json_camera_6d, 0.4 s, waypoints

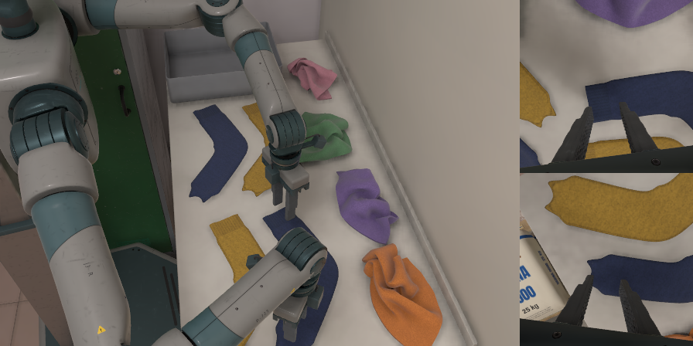R 73 312 1030, 2 68 73, 43 -67 61, 45. L 59 86 1239, 2 68 73, 52 62 -59, 45. Base. Camera 1029, -1 -68 -73
{"right": {"position": [0.073, 0.312, 1.030], "rotation": [-0.905, -0.302, 0.300, 0.425, -0.668, 0.611], "gripper": 0.045}, "left": {"position": [0.059, 0.086, 1.239], "rotation": [0.854, -0.389, 0.345, 0.520, 0.618, -0.590], "gripper": 0.045}, "base": [0.000, 0.000, 0.000]}

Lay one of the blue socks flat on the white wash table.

{"right": {"position": [0.074, 0.344, 1.066], "rotation": [-0.905, -0.302, 0.299, 0.425, -0.668, 0.610], "gripper": 0.045}, "left": {"position": [0.060, 0.118, 1.275], "rotation": [0.854, -0.389, 0.345, 0.520, 0.618, -0.589], "gripper": 0.045}, "base": [0.000, 0.000, 0.000]}
